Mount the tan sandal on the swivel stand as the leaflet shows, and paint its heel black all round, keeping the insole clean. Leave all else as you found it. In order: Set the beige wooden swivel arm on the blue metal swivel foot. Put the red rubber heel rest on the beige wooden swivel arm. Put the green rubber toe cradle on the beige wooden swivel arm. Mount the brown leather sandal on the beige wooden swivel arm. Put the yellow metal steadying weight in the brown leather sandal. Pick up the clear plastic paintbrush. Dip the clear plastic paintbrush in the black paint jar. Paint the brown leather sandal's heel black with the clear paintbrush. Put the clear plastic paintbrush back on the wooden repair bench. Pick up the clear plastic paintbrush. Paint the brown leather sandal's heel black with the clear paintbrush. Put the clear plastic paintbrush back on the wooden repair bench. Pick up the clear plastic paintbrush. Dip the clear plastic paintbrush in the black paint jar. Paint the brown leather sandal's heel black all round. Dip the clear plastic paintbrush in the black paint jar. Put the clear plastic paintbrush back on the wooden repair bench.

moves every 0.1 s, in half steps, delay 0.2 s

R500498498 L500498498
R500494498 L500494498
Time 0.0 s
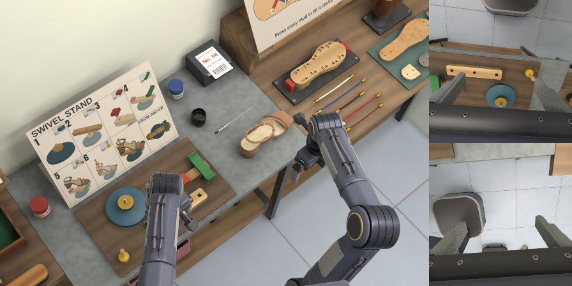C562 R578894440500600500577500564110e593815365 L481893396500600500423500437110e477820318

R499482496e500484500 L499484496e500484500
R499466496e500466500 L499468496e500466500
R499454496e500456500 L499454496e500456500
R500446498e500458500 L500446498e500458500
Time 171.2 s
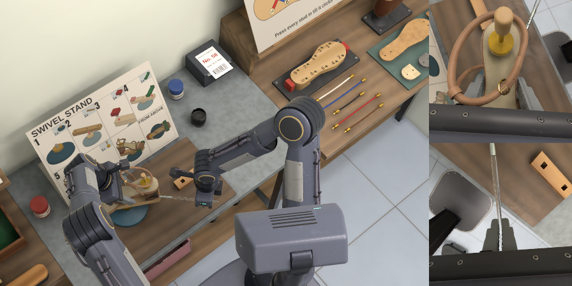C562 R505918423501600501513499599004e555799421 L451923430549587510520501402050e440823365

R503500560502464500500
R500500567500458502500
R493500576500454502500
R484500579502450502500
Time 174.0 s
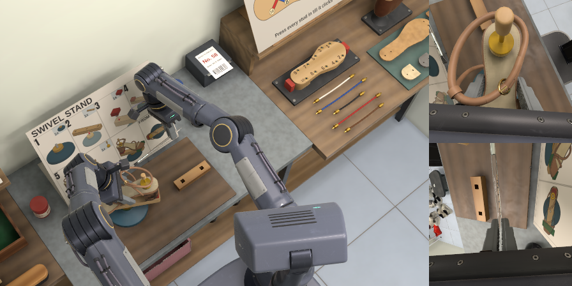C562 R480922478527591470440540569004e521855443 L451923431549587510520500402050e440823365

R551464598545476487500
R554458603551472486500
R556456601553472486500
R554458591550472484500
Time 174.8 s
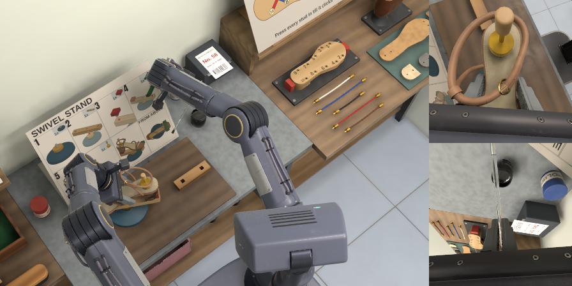C562 R498909511542585531424515563004e530835442 L451923431549587510520500402050e440823365

R541486555543476488500
R521512535529484492500
R504534516514492496500
R493546493
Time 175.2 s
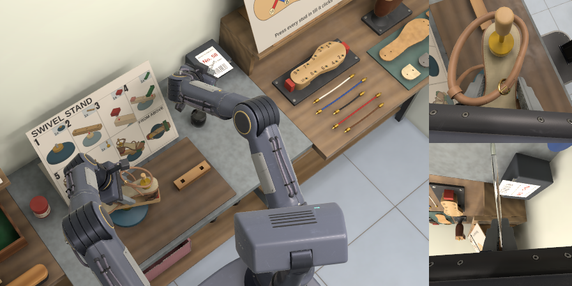C562 R510903528539559571412501548004e534827439 L451923431549587510520500402050e440823365

R489548477502500500500
R490540473
R493528479
R496512488
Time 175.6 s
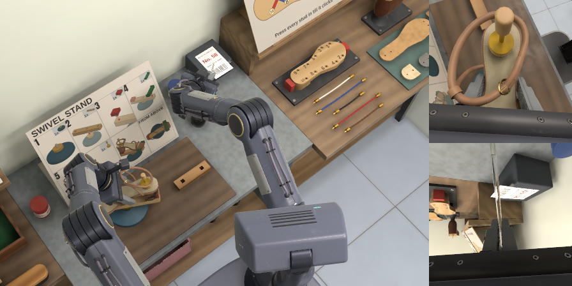C562 R509912529538554576410500545004e530831440 L451923431549587510520500402050e440823365

hold
hold
hold
hold
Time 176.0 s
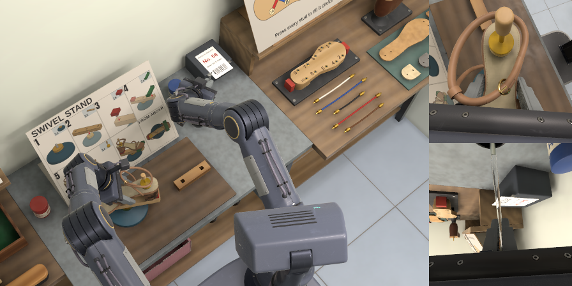C562 R508916526538553576411500545004e529833440 L451923431549587510520500402050e440823365

hold
R502492502
R505482507
R508468515
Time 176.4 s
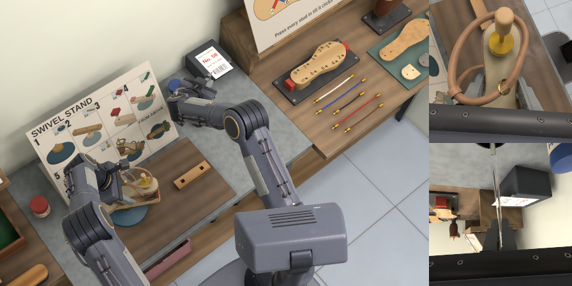C562 R508916526538553576411500545004e529833440 L451923431549587510520500402050e440823365

R511456519
R512450514
R509452505496502501500
R495466482486508504500
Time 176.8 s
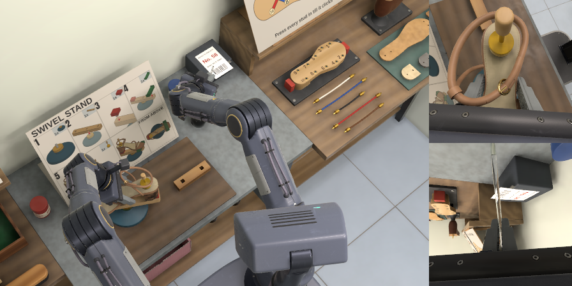C562 R510910529538553576411500545004e531831440 L451923431549587510520500402050e440823365

R482482464477514508500
R468502450467518509500e499516508
R459516441459522512500
R456526434453526513500
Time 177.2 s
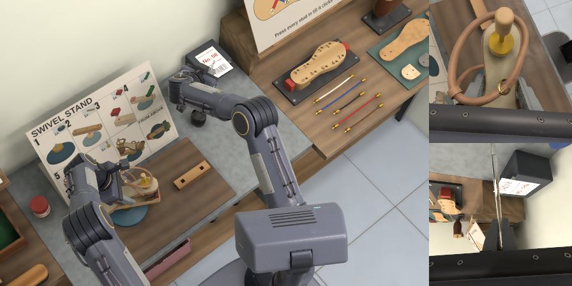C562 R509903527540561568413501549004e533827439 L451923431549587510520500402050e440823365

R455528430453526513500
R452534420451526513500
R450536412452526515500
R452536408452526515500
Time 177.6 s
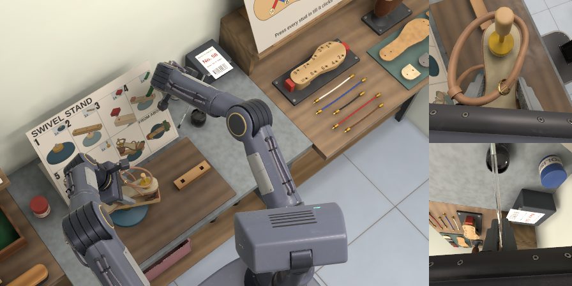C562 R499908514542582538422512562004e530835441 L451923431549587510520500402050e440823365

R451536404451526513500
R453536402453524513500
R452534398455524513500
R466524420467520509500
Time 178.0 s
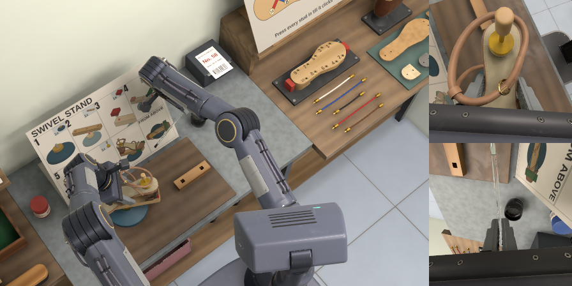C562 R489916495536593499433527569004e523847442 L451923431549587510520500402050e440823365

R478514449481512505500
R492506477490506503500
R499502490
R501500496
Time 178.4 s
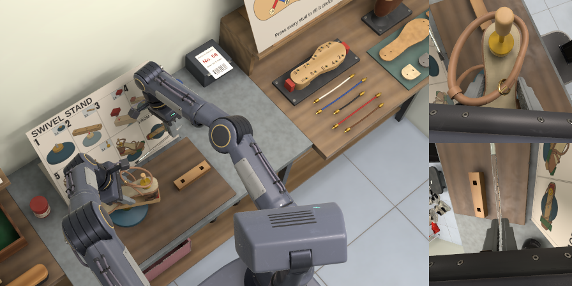C562 R480921479528592472440540569004e521854443 L451923431549587510520500402050e440823365

hold
hold
hold
hold
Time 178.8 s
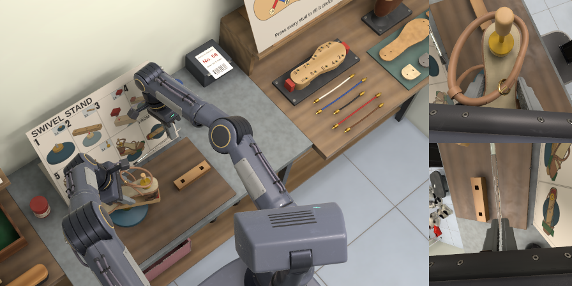C562 R480922478527591470440541569004e521855443 L451923431549587510520500402050e440823365

hold
hold
hold
hold
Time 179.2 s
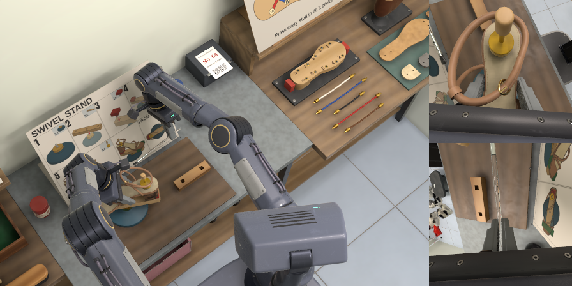C562 R480922478527591470440540569004e521855443 L451923431549587510520500402050e440823365

hold
hold
hold
hold
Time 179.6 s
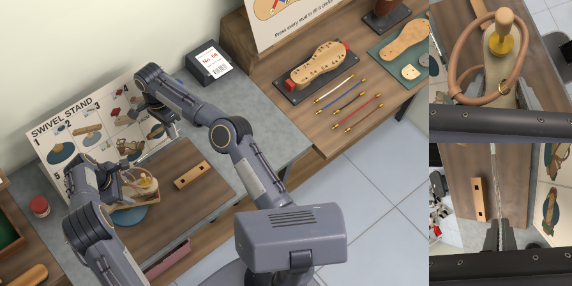C562 R480922478527591470440540569004e521855443 L451923431549587510520500402050e440823365

hold
hold
L504498497
L506496499
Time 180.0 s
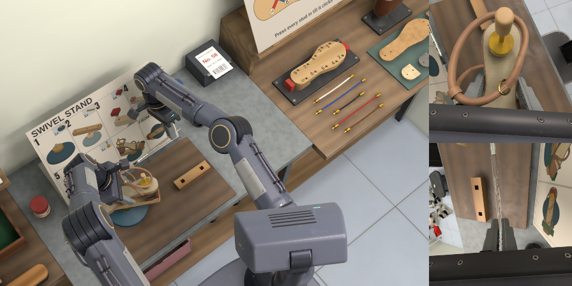C562 R480922478527591470440540569004e521855443 L451923431549587510520500402050e440823365

L510496500
L514496502
L512498500
L506502499500500500520
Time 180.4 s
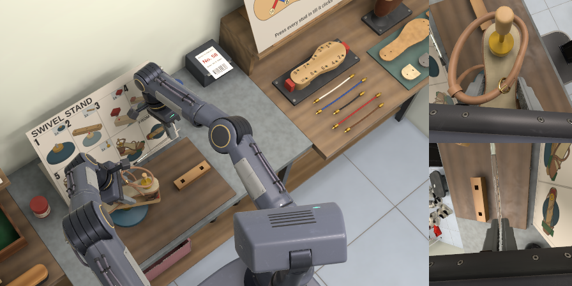C562 R480922478527591470440541569004e521855443 L452923431549587510520500402050e441823365

hold
hold
hold
hold
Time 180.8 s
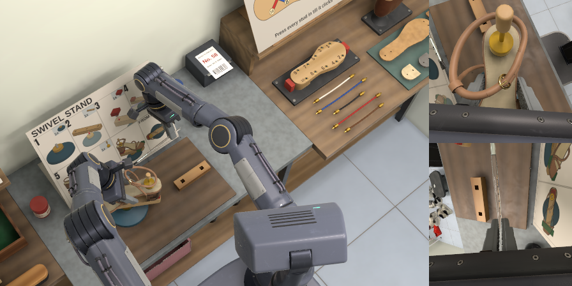C562 R480922478527591470440540569004e521855443 L453923431549587510520500402050e441822366

hold
hold
L498500498
L493500497
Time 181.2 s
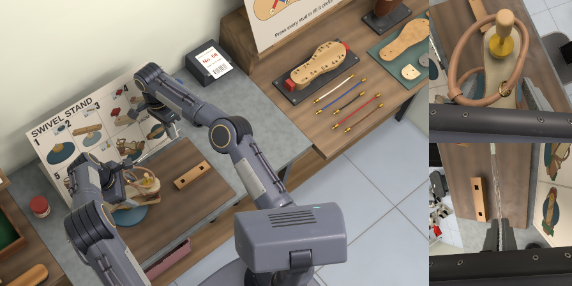C562 R480922478527591470440540569004e521855443 L453923431549587510520500402070e441823366

L491498495
L491498495
hold
hold
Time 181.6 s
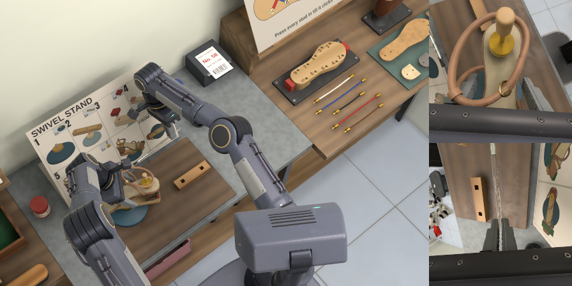C562 R480922478527591470440540569004e521855443 L452923431549587510520500402070e441823366

L500498498500500500463
hold
hold
hold
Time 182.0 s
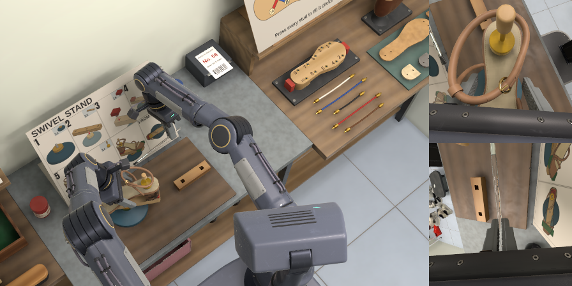C562 R480922478527591470440540569004e521855443 L451923431549587510520500402070e440823366

hold
hold
hold
hold
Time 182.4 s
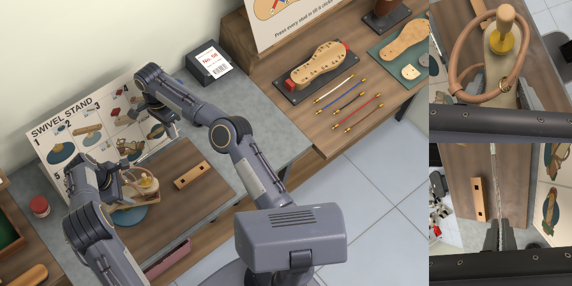C562 R480922478527591470440540569004e521855443 L451923431549587510520500402052e440823366

hold
hold
hold
hold
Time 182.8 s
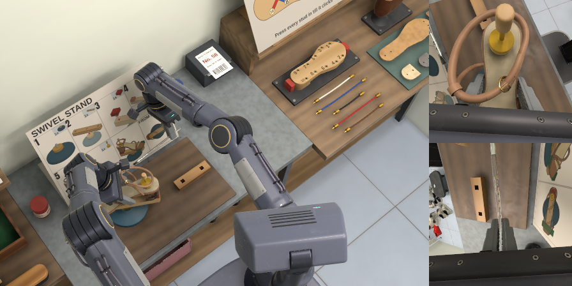C562 R480922478527591470440540569004e521855443 L451923431549587510520500402051e440823366

hold
hold
R504502489507498505500
R509504478514498512500
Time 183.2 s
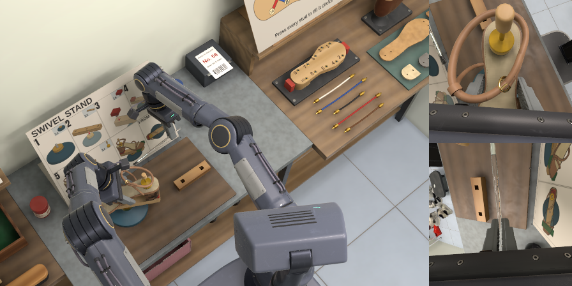C562 R480922478527591470440540569004e521855443 L451923431549587510520500402051e440823366

R512504472519500517500e573424517
R512504472519500517500
R510504472517498518500
R510504472517498516500
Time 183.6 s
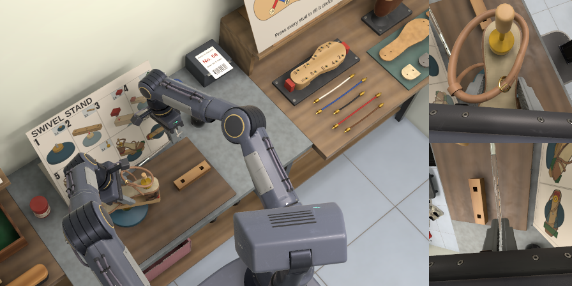C562 R481923475521595478437530572004e531843445 L451923431549587510520500402051e440823366

R510502470519498519500
R510500470524498523500
R517498467519498517500
R529498461509498509500
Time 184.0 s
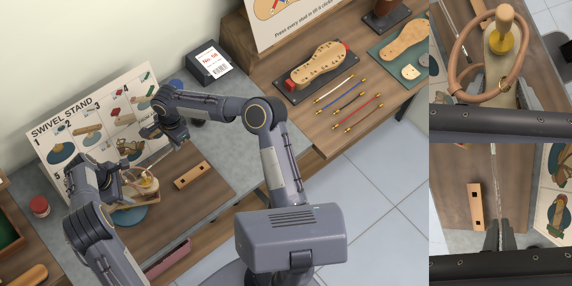C562 R483924469509599492433512573004e542831444 L451923431549587510520500402051e440823366

R530498471
R522500485
R519502495
R518500501
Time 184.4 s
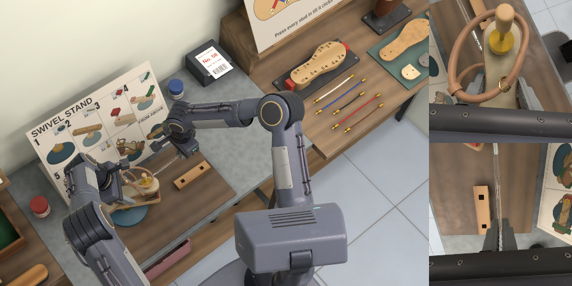C562 R487924463499600501433498574004e549822441 L452923431549587509519500402051e440823366

R518500501
R518500497
R525502488498504498500
R537502474498518498500
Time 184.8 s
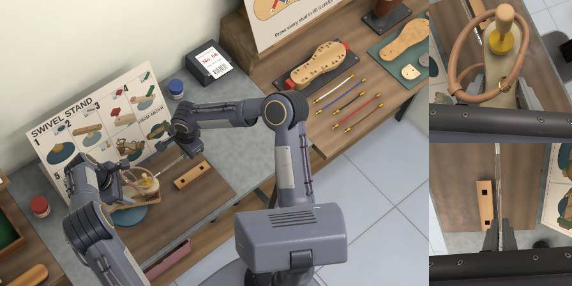C562 R490924464500600501434499575005e552821441 L452923430549587509519500402051e440823366

R549502448498538498500
R556500417498558498500
R530496455 L500500498502498500500
R483492537500490498500
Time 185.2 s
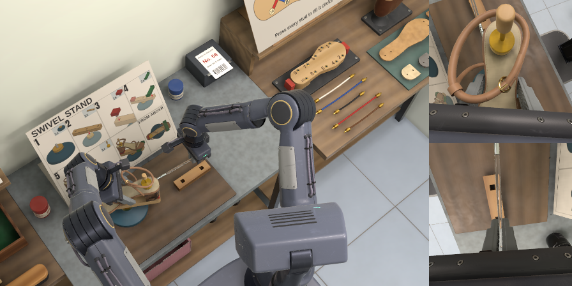C562 R496925461500600501443499582005e555816438 L452923430549587509519500402051e440823366

R470494557498466498500
R495496507
R519496463502504502500e513486492
R525496450502522500500
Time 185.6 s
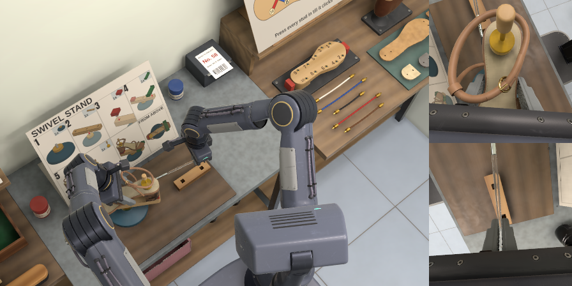C562 R498924460501600500451501587004e555816438 L452923430549586509519500402051e440823365

R528500443498530500500
R527500437498538500500
R526500427498544498500
R518500420498548500500
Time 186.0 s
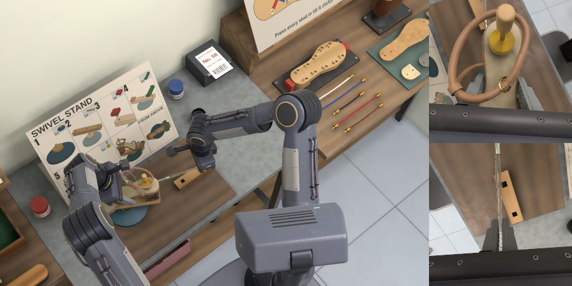C562 R502924452500600501464499593005e557812435 L452923430549587509518500402051e440823366

R513500413498552498500
R505500410498554498500
R494502408498554500500
R485502403498558500500
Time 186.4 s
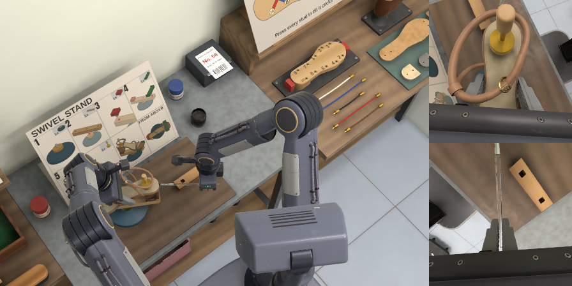C562 R506924437500600501501499600005e555805428 L451923430549587509518500402051e440823366

R474500405498560500500
R459500405500562500500
R446500409500564500500
R432500413498566502500
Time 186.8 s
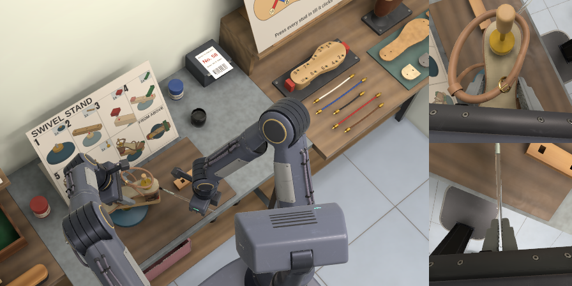C562 R504925418501600500545499590005e545800419 L451923430549587509519500402051e440823366

R460500435498546502500
R514500470498512502500
R534498495501474504500
R519496503500450502500
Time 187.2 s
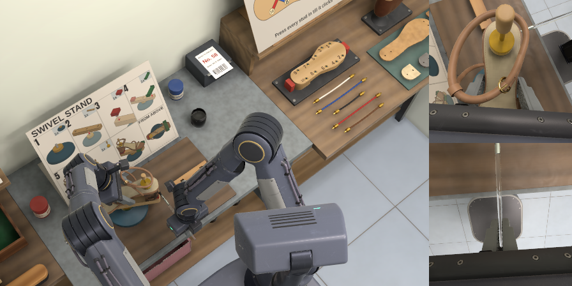C562 R493925402502600500579499561004e531798408 L451923430549587510519500402051e440823366

R498496525500436498500
R487496561500432498500
R495496576500448500500e537524559
R510498567
